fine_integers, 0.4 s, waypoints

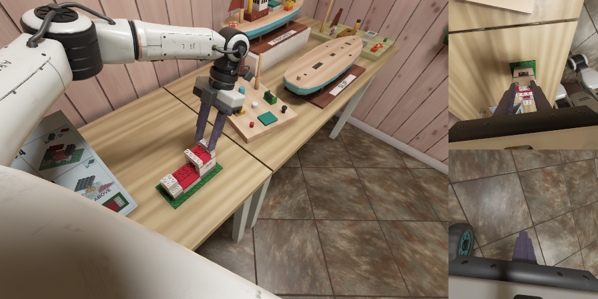R 73 -423 333, 19 -27 -94, -5 -96 26, 0. L 466 245 848, -38 13 -91, -31 -95 0, 40. Base. Head 25 52. Camera 138 32 1306, 56 26 -79, 42 -91 0
7273,-42335,33303,28586,-352,2861,0,46641,24505,84832,-29732,4631,6254,4049,0,0,0,4372,9070

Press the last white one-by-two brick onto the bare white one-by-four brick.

7277,-42334,33312,28585,-352,2858,0,46596,24528,85419,-29736,4613,6227,4049,-1,3,0,4368,9070
